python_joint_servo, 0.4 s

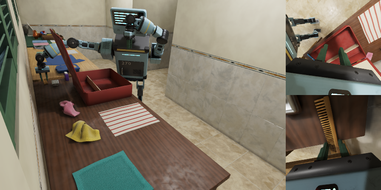R joints -23 120 -23 46 -10 62 87, 365 -789 13, 0 0 -100, 58 -82 0, 32. L joints 156 9 -81 75 -57 111 -31, 438 9 381, 0 0 -100, 96 -27 0, 36. Torso joints 356. Base. Camera 1812 151 654, -89 0 -45, -4 100 6
right.servo_j([-0.396, 2.096, -0.407, 0.799, -0.176, 1.085, 1.521])
right.gripper.move(0.032)
left.servo_j([2.731, 0.158, -1.420, 1.311, -0.998, 1.929, -0.535])
left.gripper.move(0.036)
torso.move(0.356)
base.move(0.000, 0.000, 0.000)

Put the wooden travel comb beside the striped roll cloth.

right.servo_j([-0.387, 2.071, -0.418, 0.779, -0.182, 1.095, 1.498])
right.gripper.move(0.029)
